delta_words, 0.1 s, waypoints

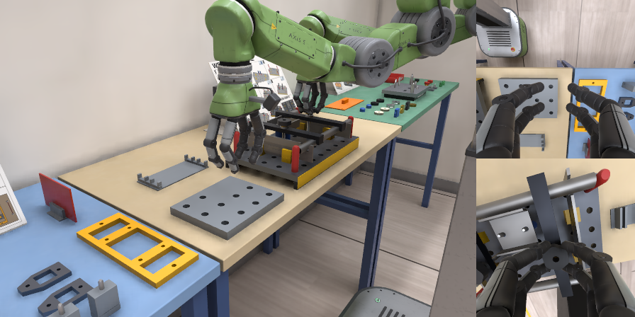R 226 319 1196, 0 100 0, 78 0 63, 15, tips 20 -15 146, 18 16 146, -18 16 145, -18 -14 146. L -6 275 670, 0 100 0, -64 0 -77, 36, tips 18 26 146, 18 -26 146, -18 -26 146, -18 26 146. Base. Camera 1322, 0 38 93, 100 1 0

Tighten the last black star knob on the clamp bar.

R right 1 up 1 cw 25 close 15t499523488i500470484m500470484r500529484 L right 0 tipaway 0 open 1t500499500i500500500m500500500r500500500 B500500500
